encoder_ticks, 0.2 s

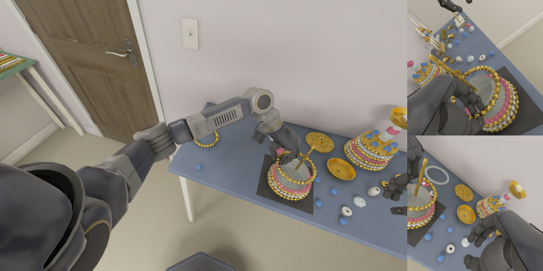R joints 96 103 -89 124 80 -52 36, 402 -329 215, 0 0 -100, 100 0 0, 19, tips 15 30 125, 24 64 125, 7 64 125, -10 40 66, -21 39 60. L joints 7 63 -61 65 80 -73 -43, 507 -92 115, -2 -4 -100, 0 100 -4, 7, tips 14 -35 124, 24 -56 126, 6 -58 125, -10 -42 56, -22 -42 51. Torso joints 592. Base. Camera 106 26 629, 60 23 -76, 36 -93 0
3136,3220,1037,3457,2964,1459,2456,19,15,30,125,24,64,125,7,64,125,-10,40,66,-21,39,60,2125,2762,1351,2791,2960,1223,1554,7,14,-35,124,24,-56,126,6,-58,125,-10,-42,56,-22,-42,51,592,0,0,2048

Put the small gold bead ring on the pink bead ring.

3136,3220,1037,3457,2964,1459,2456,19,15,30,125,24,64,125,7,64,125,-10,40,66,-21,39,60,2124,2749,1353,2781,2962,1231,1539,0,17,-49,120,22,-48,123,5,-52,122,-10,-42,56,-22,-42,51,592,0,0,2048
